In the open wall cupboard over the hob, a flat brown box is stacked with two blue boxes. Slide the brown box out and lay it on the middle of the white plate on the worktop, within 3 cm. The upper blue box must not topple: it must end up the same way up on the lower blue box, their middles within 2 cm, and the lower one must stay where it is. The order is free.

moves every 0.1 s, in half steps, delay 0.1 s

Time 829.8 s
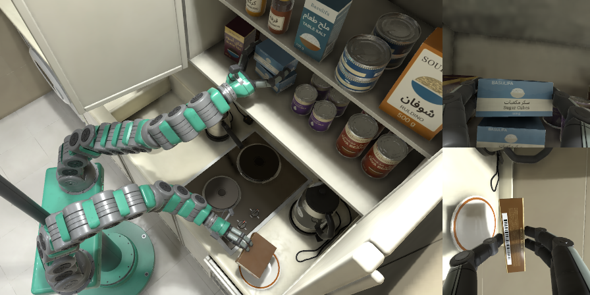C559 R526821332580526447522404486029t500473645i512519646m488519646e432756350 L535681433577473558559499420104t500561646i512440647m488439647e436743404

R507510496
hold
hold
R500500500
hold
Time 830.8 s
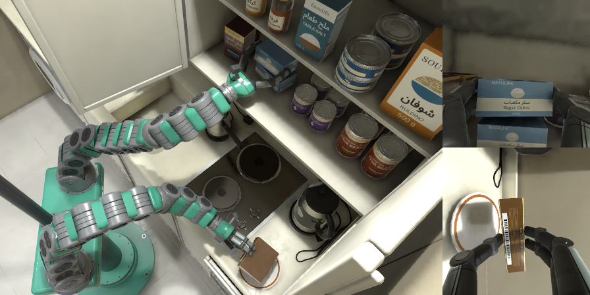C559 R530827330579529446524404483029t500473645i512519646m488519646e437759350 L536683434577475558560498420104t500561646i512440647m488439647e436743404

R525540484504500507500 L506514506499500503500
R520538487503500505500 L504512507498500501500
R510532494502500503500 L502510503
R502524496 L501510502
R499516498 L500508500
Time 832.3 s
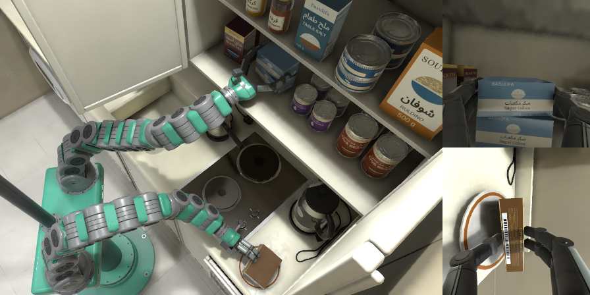C559 R534838327576537447531407479032t500470646i512519646m488519646e442764347 L537688434578476558560499420108t500564645i512439647m488439647e437747407

R507504496511500517500t500499499i500502500m500503500 L500500500497500499500t500500501i500498500m500498500
R507506496514500517500t500499499i500503500m500503500 Lt500501501i500498500m500498500
R507508496514498517500t500494499i500510500m500510500 Lt500506500i500493500m500493500
R506508494514498517500t500487500i500516500m500516500 Lt500509500i500489500m500489500
R507506493512500519500t500482499i500518500m500518500 Lm500491500
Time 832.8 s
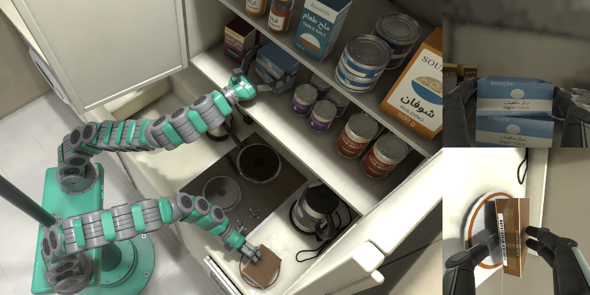C559 R535840326569554452545416469049t500462645i512529646m488529646e444760339 L537688434578476558560498420122t500570646i512431647m488430647e437747407

R508508495512500519500t500484499i500513500 L498500501t500505500
R505508497511500514500t500489499 L490498495i500499500
R507504496509500511500t500495500 L479498485e487502501
R505502497505498508500t500496500i500502500m500502500 L464496473
R502502499503498505500t500498500 L453498468
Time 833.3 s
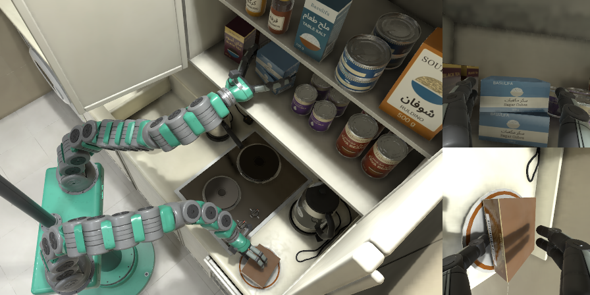C559 R537841325561567457555425462075t500449645i512541646m488541646e446760334 L533687431578476558560498420126t500575646i512426647m488426647e435748407

R497500502t500499501 L445502459
R490500506t500500501 L440506458
R485498510t500500501 L444506460
R481498512t500500501 L452506466
R478492517t500499500 L468506476
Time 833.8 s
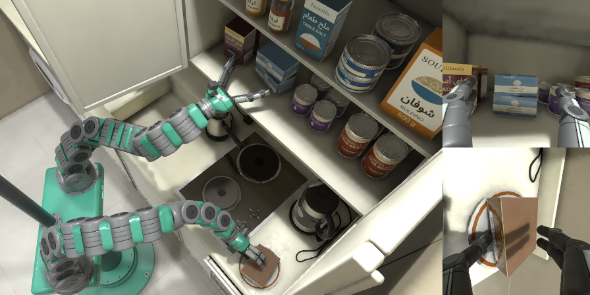C559 R534841326561567458555426462072t500453646i512542646m488542646e444759334 L519689421578476558559498419126t500575646i512426647m488426647e432754404

R472484523t500498500 L479504485
R467470526 L490504492
R462460527
R463450524t500502499
R465446523t500504499
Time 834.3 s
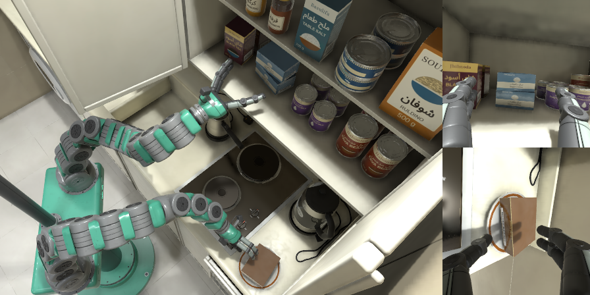C559 R525833332561567458555426462073t500451646i512542646m488542646e437752335 L516689419578476558560498420126t500575646i512426647m488426647e430755402

R472452523t500505500
R479462516t500504500
R487474509
R493482504
R497492502
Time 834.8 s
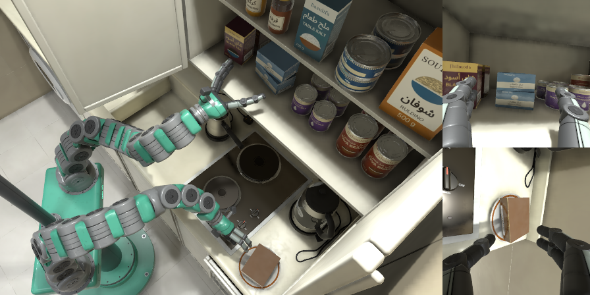C559 R520824336561567458555426462068t500457645i512542646m488542646e431746335 L516689419578476558560498420126t500575646i512426647m488426647e430755402

hold
hold
R501500502
hold
hold
